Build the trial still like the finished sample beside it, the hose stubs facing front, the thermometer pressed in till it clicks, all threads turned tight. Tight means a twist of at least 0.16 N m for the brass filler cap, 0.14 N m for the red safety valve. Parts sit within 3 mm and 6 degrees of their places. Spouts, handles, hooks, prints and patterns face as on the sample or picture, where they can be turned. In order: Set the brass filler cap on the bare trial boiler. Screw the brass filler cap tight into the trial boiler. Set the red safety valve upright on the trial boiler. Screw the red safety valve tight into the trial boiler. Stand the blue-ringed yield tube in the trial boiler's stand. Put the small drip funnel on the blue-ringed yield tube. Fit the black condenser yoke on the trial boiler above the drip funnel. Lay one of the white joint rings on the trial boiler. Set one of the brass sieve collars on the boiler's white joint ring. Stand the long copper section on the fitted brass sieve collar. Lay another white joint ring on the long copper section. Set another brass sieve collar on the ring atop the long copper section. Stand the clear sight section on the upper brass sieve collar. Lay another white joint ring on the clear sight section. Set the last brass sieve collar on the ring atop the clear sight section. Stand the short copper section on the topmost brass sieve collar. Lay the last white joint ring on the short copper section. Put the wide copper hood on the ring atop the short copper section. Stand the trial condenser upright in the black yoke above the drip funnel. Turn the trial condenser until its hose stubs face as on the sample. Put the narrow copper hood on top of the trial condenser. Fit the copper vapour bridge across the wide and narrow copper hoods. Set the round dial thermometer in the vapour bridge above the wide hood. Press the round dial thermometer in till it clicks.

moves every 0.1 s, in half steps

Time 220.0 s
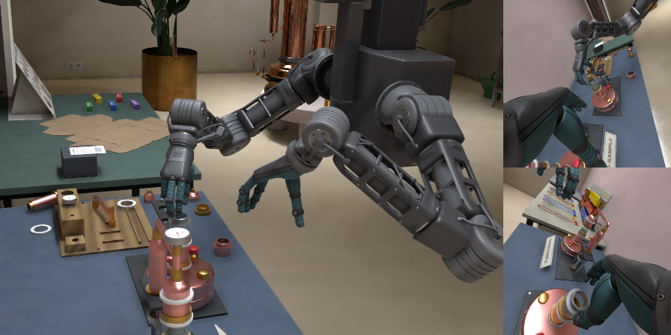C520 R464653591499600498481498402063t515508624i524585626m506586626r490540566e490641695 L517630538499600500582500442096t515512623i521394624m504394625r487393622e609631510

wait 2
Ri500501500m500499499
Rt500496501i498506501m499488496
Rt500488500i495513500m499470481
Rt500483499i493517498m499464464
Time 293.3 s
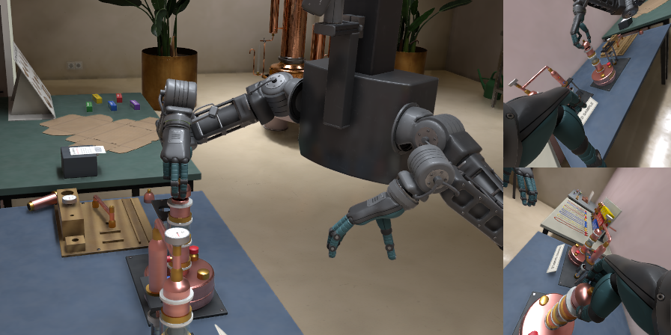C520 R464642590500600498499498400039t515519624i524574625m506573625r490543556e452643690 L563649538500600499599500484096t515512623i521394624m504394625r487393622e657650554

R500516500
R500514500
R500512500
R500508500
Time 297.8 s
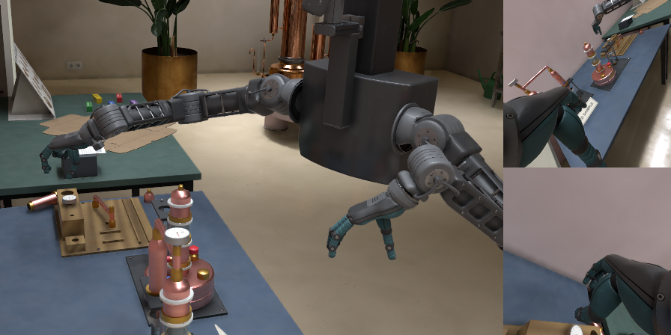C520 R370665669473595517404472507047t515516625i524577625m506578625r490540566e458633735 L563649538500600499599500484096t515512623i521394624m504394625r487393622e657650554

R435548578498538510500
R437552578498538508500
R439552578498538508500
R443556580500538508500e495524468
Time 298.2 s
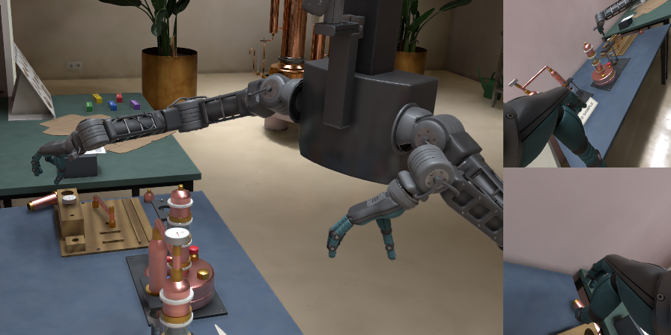C520 R357675685473594523411467532047t515516625i524577625m506578625r490540566e458639730 L563649538500600499599500484096t515512623i521394624m504394625r487393622e657650554

R447562582500538508500
R453566582498536510500
R463566575498534508500
R472564569500530506500
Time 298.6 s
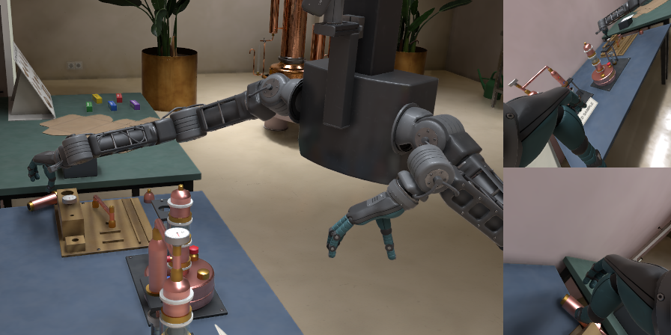C520 R348688702475593529424463554047t515516625i524577625m506578625r490540566e457644722 L563649538500600499599500484096t515512623i521394624m504394625r487393622e657650554

R480554557500524506500
R488540542500516506500
R495524526500510504500
R498510512
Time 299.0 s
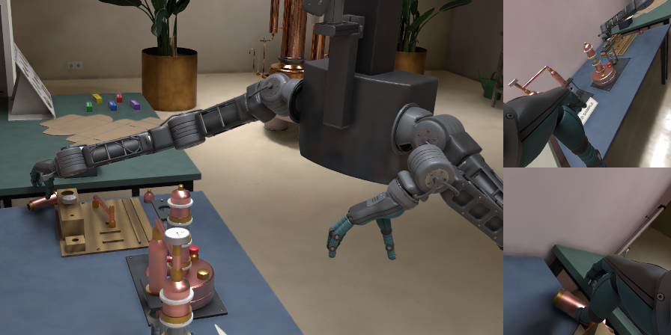C520 R345697712476592532433461563047t515516625i524577625m506578625r490540566e456647717 L563649538500600499599500484096t515512623i521394624m504394625r487393622e657650554

hold
hold
hold
R498512502
R496524504
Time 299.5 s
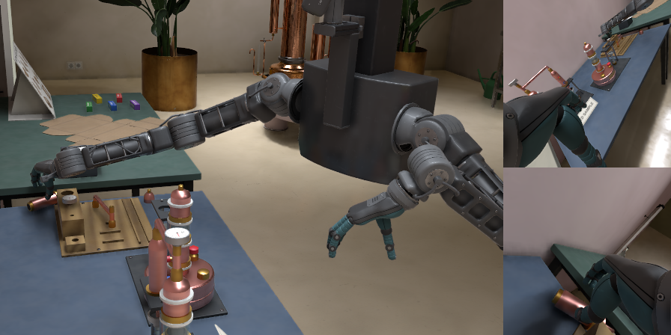C520 R345698712476592532434460564047t515516625i524577625m506578625r490540566e456647716 L563649538500600499599500484096t515512623i521394624m504394625r487393622e657650554

R496538504498500500500
R496542506t500501500
R496540506t500509499i500497500m500497500r500500499
R496530504t500502500r500500499
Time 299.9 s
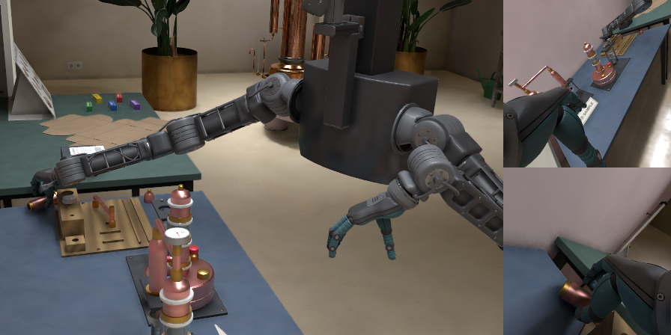C520 R344706714476592531434461564044t515518624i524577625m506577625r490540566e456649711 L563649538500600499599500484096t515512623i521394624m504394625r487393622e657650554

R496516502t500511498i500495499m500495499r500500499
Rt500498500i500499500m500499500r500500501
R500500500i500501500r500500501
Rt500496501i500497501m500496501
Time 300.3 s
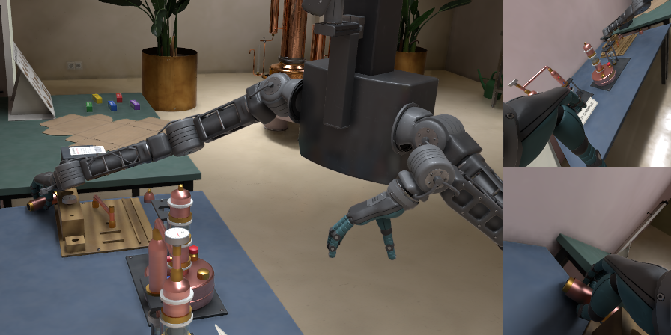C520 R343708714476592531434461564038t515521624i524574625m506574625r490540566e456649710 L563649538500600499599500484096t515512623i521394624m504394625r487393622e657650554

hold
Ri500496500m500495500
Ri500494500m500500499
Rm500501500
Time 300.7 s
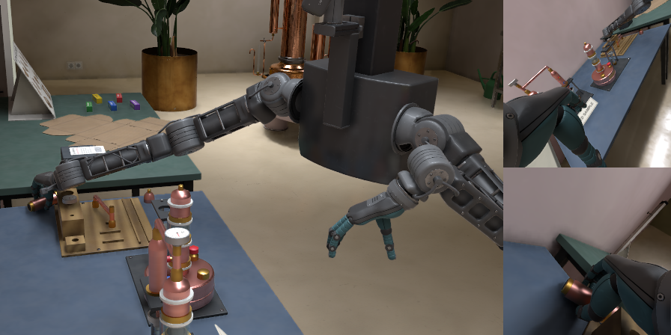C520 R343708714476592531434461564035t515520625i524569625m506570625r490540566e456649710 L563649538500600499599500484096t515512623i521394624m504394625r487393622e657650554

Ri500495500
Rt501513498i499495499m500494499r500500499
Rt502527493i498489496m500487496r500500497
Rt503536487i498484494m499483493
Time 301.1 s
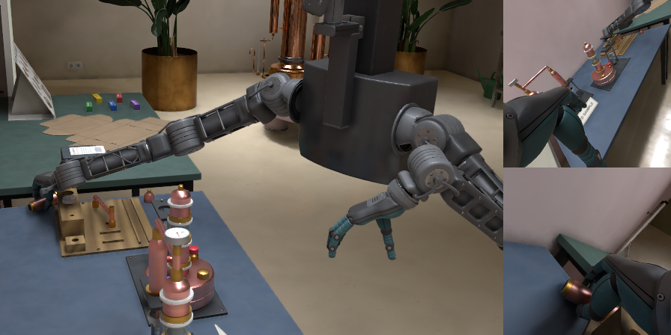C520 R343708714476592531434461564031t515522624i523567626m506568625r490540565e456649710 L563649538500600499599500484096t515512623i521394624m504394625r487393622e657650554

Rt503534488i498483494m499485494r500500497
Rt503534488i498481494m499483494r500500497
Rr500500497
Rr500500497
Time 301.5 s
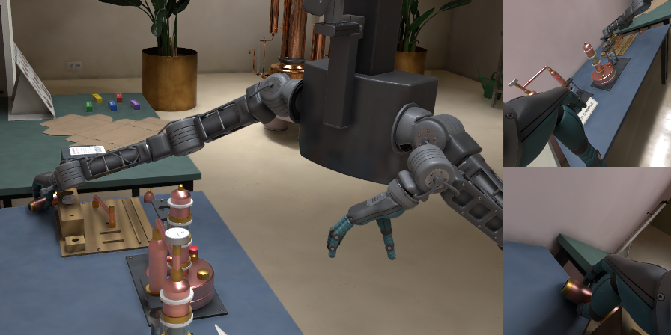C520 R343708714476592531434461564030t515523624i524567625m506568625r490540561e456649710 L563649538500600499599500484096t515512623i521394624m504394625r487393622e657650554

hold
R500498500t504535487r500501497
R498494496
R496486490
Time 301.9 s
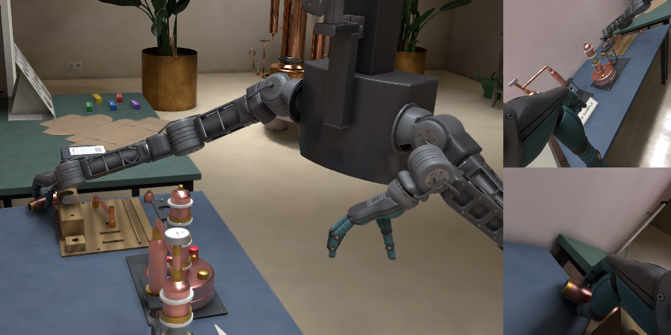C520 R343708714476592531434461564030t515523624i524567625m506568625r490541557e456649710 L563649538500600499599500484096t515512623i521394624m504394625r487393622e657650554

R496470488r500501498
R496454488
R498442494
R498438494
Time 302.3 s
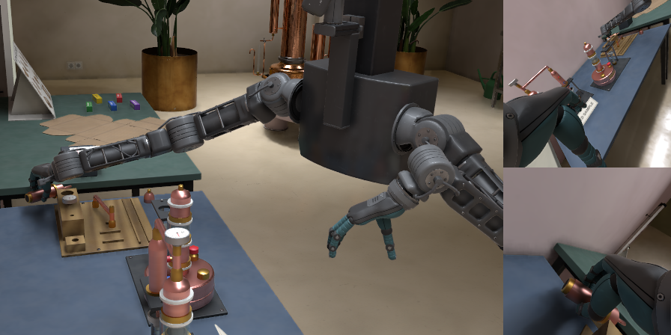C520 R343698711476592531434461564029t516523624i524567625m506567625r490542556e456647712 L563649538500600499599500484096t515512623i521394624m504394625r487393622e657650554

R498446496
R498462496
R500480498
R500492500
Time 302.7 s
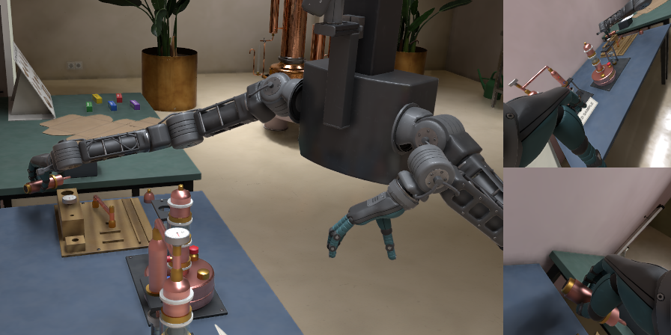C520 R343692711476592531434461564029t516523624i524567625m506567625r490542556e455645715 L563649538500600499599500484096t515512623i521394624m504394625r487393622e657650554

hold
hold
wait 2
R506484494498500500500e501492516
R516470489496500504500t502535487i497482494r500501500e505490534
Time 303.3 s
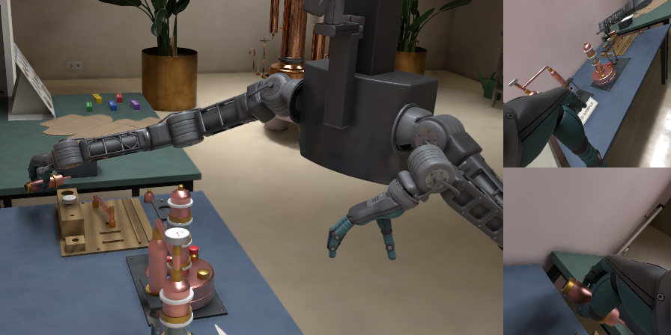C520 R344690710475592530434461564029t516523624i524567625m506567625r490542556e455645716 L563649538500600499599500484096t515512623i521394624m504394625r487393622e657650554

R527452483492500508500e512488552
R539442475486500511500e516484561
R551430464482500513500
R560426456481500515500
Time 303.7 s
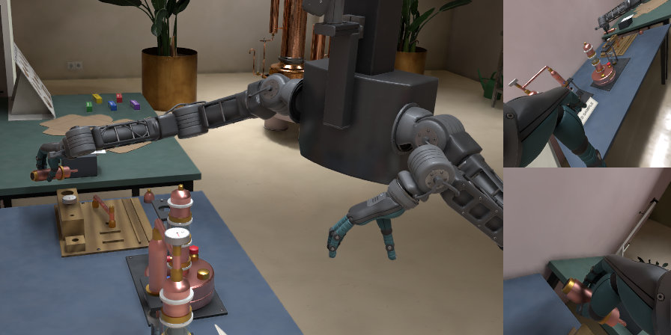C520 R352678704467592521437462568029t515523624i523567625m506567625r490543556e458642728 L563649538500600499599500484096t515512623i521394624m504394625r487393622e657650554

R568428447479500519500
R574434441477500519500
R576444439475500521500e516474543
R578450437473500521500e513478534
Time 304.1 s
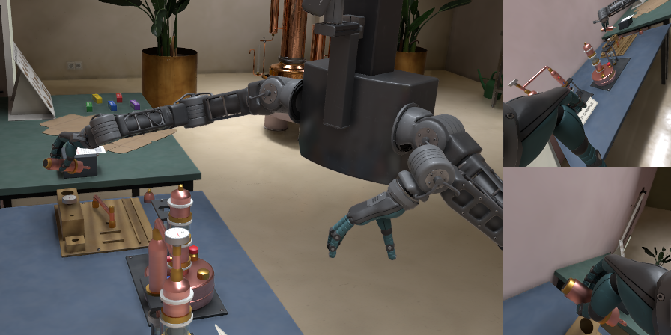C520 R367666691453588506442465574029t515523624i523567625m506567625r490543556e462636739 L563649538500600499599500484096t515512623i521394624m504394625r487393622e657650554

R580454435473500523500e513488526
R580458431473500523500e513500518
R582464431471500523500e510512506
R582464431471500523500e510524498
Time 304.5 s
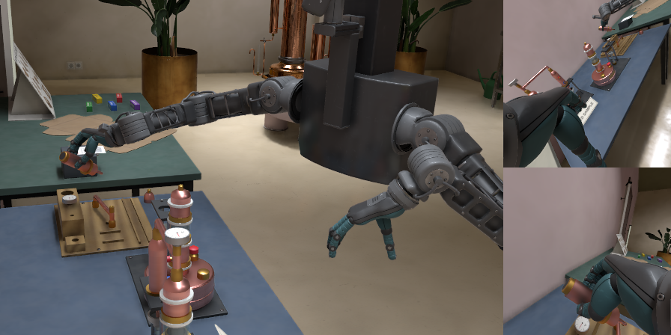C520 R383657676440579489447471580029t515523624i523567625m506567625r490543556e465636743 L563649538500600499599500484096t515512623i521394624m504394625r487393622e657650554

R582466431471500525500e508532490
R582466431471500525500e505540480
R581468429469500525500e505546472
R581466429469500525500e503550462
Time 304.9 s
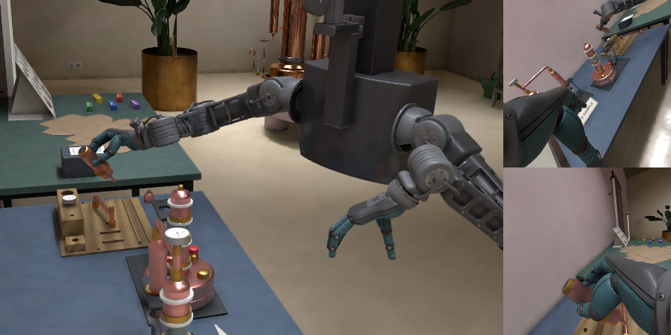C520 R399650661427563474452479585029t515523624i523567625m506567625r490543556e466643739 L563649538500600499599500484096t515512623i521394624m504394625r487393622e657650554

R582468431471500525500e500552454
R582470431473500525500e508566442
R582470431473498525500e525588427
R586472431473498523500e545602416
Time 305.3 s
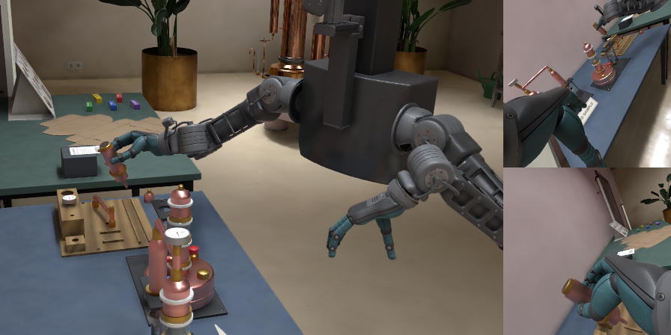C520 R416643647417543463454488588029t514523624i523567625m506568625r490543556e468657728 L563649538500600499599500484096t515512623i521394624m504394625r487393622e657650554

R590478435473500523500e559602410
R590480439473500523500e571592409
R594486443475500523500e583584417
R596492450477500521500e595574428
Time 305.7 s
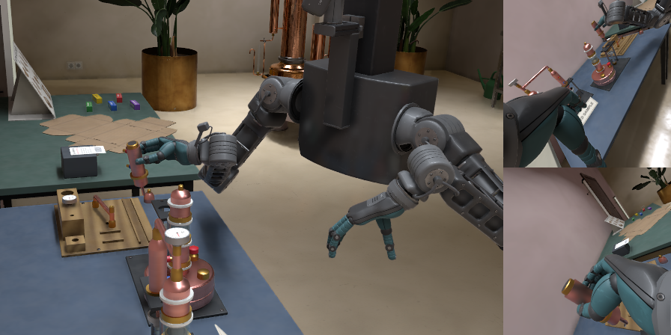C520 R435639634412522457455497589029t514523624i523567625m506568625r490543556e482677710 L563649538500600499599500484096t515512623i521394624m504394625r487393622e657650554

R595502463479500519500e600560450
R585508475483500517500e599546470
R564508488488500512500e584532487
R540506497494500506500e564520496
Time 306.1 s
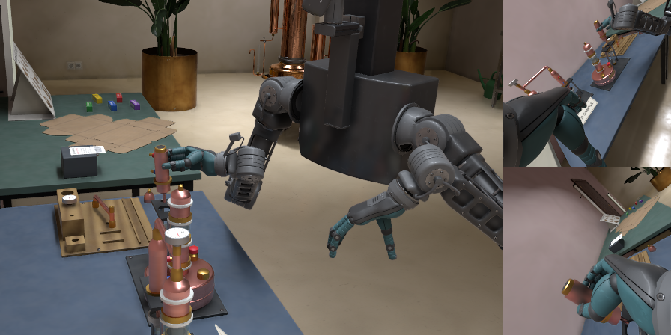C520 R451640630411509455455503589029t514523624i523567625m506568625r490543556e502687702 L563649538500600499599500484096t515512623i521394624m504394625r487393622e657650553

R518504499496500504500e536510501
Rt503535487i499483494m500483492
hold
hold
